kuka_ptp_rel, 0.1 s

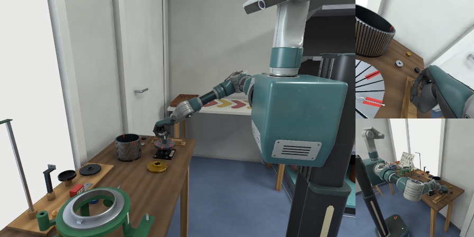R joints 103 87 -128 109 -149 35 -108, 512 -423 28, 19 -4 -98, 96 -22 19, 0, tips 17 40 105, 19 53 108, 7 44 68, -10 40 61, -21 40 55. Torso joints 641. Base. Camera 236 613 469, 16 -94 -29, -99 -17 0

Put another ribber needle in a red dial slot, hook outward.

PTP_REL {A1 1.05, A2 0.92, A3 1.48, A4 1.37, A5 1.93, A6 2.58, A7 -1.52}
GRIP(0.1)
SET_ring({ring_x 0.1, ring_y 0.9, ring_z -1.1})
